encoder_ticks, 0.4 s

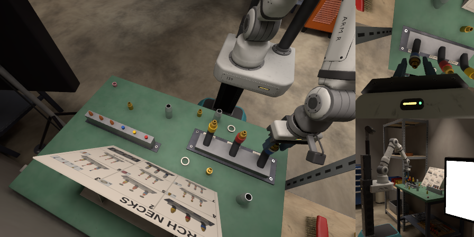R joints -20 24 118 -1 39 1, 487 154 124, -1 -1 -100, 34 -94 1, 43. Torso joints 515. Base. Camera 795 -57 609, -50 -19 -84, -38 93 1
1820,2321,3389,2042,2487,2058,43,515,0,0,2048

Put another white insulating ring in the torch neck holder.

1822,2282,3377,2042,2539,2055,43,515,0,0,2048
